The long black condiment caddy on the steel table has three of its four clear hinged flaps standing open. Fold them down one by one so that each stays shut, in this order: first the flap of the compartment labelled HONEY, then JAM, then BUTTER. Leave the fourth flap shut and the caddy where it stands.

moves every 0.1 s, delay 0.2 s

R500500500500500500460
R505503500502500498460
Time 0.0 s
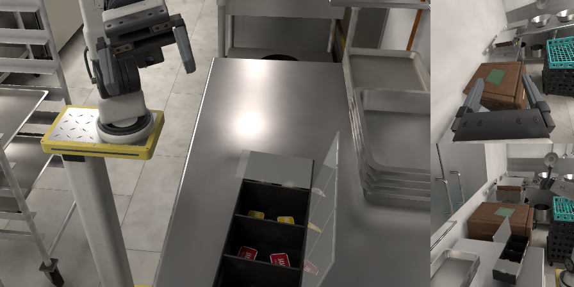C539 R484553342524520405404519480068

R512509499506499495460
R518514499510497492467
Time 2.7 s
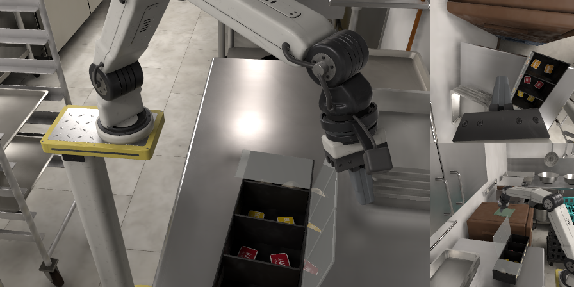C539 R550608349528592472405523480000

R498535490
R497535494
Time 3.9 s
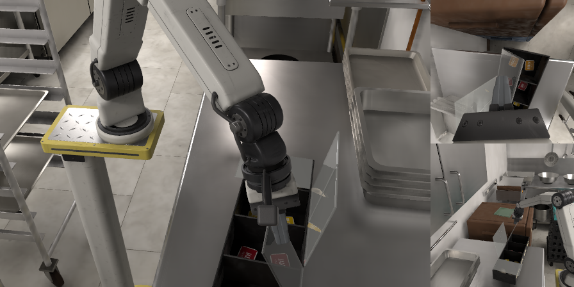C539 R520633353521593470402521495000

R468539509501505501500
R475540507501504501500
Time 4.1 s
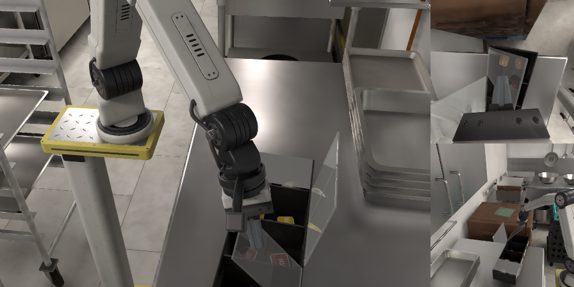C539 R511640355520593470402520500000

R480539505501503500500
R488534503500502500500
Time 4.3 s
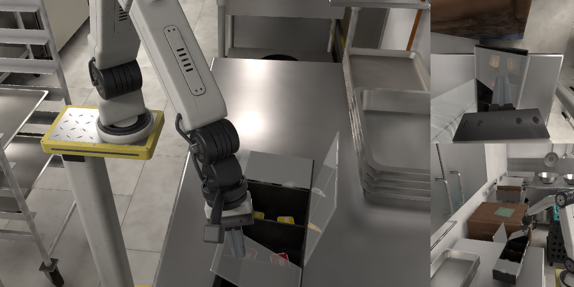C539 R506648357518594470402520503000

R493527502
R497520501500501501500
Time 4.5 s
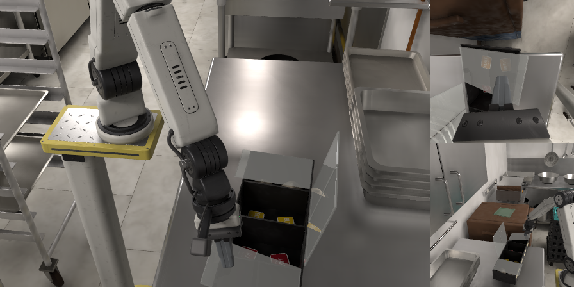C539 R503656358518594470402520505000

R498514501
R500507500
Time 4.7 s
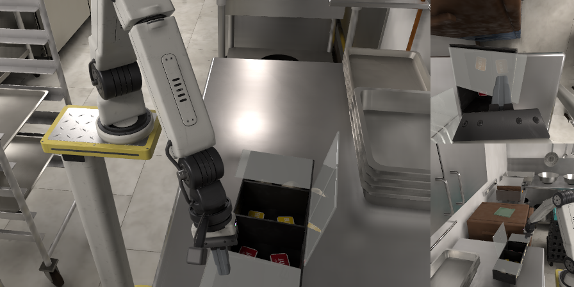C539 R502660358517594470402520505000

R500503500
hold
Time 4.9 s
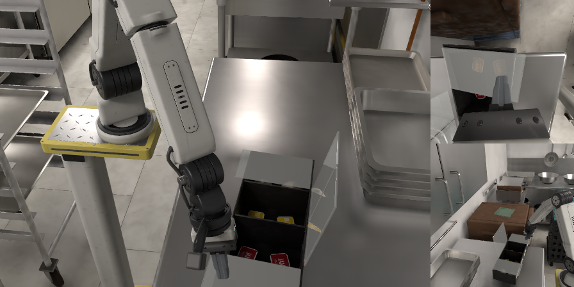C539 R502662358517594470402519506000

hold
R501492501
R503481502500499500500
R510467505500497499500
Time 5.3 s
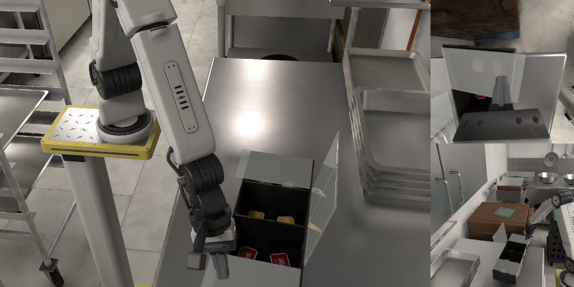C539 R502662358517594470402519506000

R516459509500495500500
R522455513500494500500
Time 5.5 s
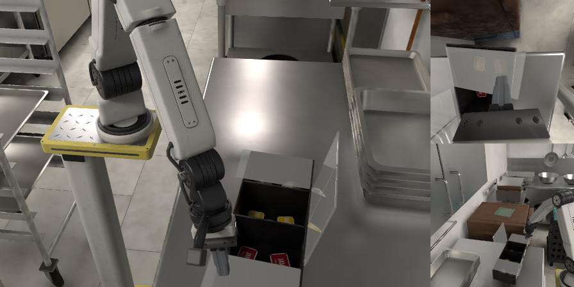C539 R503657359517594470402519505000

R526456515500493500500
R530458516500491500500
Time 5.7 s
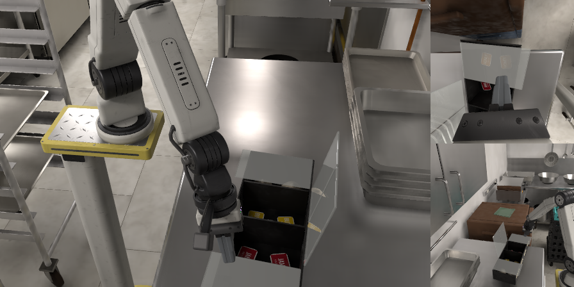C539 R507648361518594471402519501000

R533460516500491500500
R536463516500491499500
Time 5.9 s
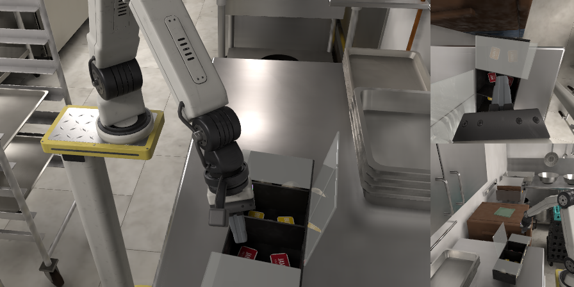C539 R512638364520594472402520495000

R539465514500490499500
R542468512500490499500
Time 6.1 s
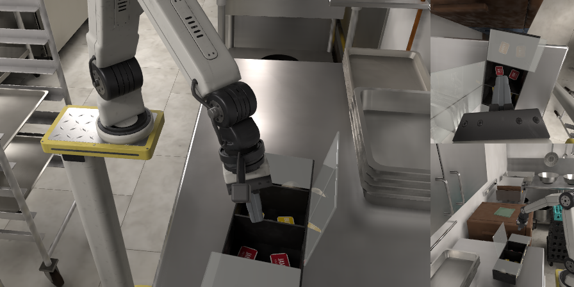C539 R519630368522594473403520489000

R545473510499491499500
R546480504499492499500
